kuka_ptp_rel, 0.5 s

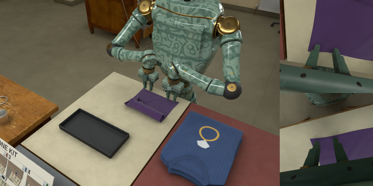R joints 48 27 -75 125 99 -134 -44, 297 -77 29, -1 -1 -100, -1 100 -1, 30. L joints 56 30 -84 126 94 -121 -47, 300 82 24, 1 -1 -100, 1 -100 1, 31. Torso joints 334. Base. Camera 1224 511 898, -63 -44 -64, -57 82 0

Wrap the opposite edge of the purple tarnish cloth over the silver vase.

R: PTP_REL {A1 -0.85, A2 0.03, A3 -0.02, A4 -0.19, A5 -1.23, A6 0.39, A7 -0.66}
L: PTP_REL {A1 -0.59, A2 -0.05, A3 -0.32, A4 -0.03, A5 -0.69, A6 0.28, A7 -0.04}
